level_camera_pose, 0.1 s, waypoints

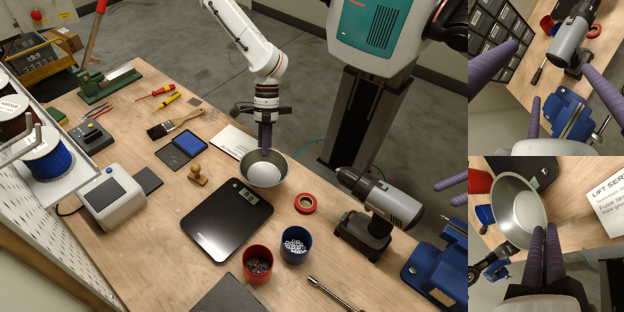R 62 676 580, -4 86 -51, -83 26 50, 9. L 400 527 296, -82 56 -14, 4 30 95, 116. Camera 771, -3 77 64, 100 4 0
R515669395496586449417526550009 L600632324418556486504530595116

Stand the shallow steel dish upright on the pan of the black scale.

R504668383497586449416526549000 L600632324418555486504530595116
